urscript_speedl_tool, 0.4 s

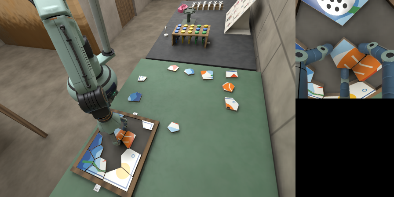R -220 567 285, 0 100 0, 96 0 -29, 55, tips 0 -33 146, 31 18 147, -32 19 147. Base. Camera 596, -11 76 64, 99 14 0

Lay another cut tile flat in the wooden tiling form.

speedl(in_tool([0.000, 0.000, -0.007, 0.00, 0.00, 0.00]), a=5)
rq_move(140)
set_thumb([0.000, -0.019, 0.003])
set_index([0.021, 0.011, 0.003])
set_middle([-0.024, 0.013, 0.003])
set_base([0.000, 0.000, 0.000])
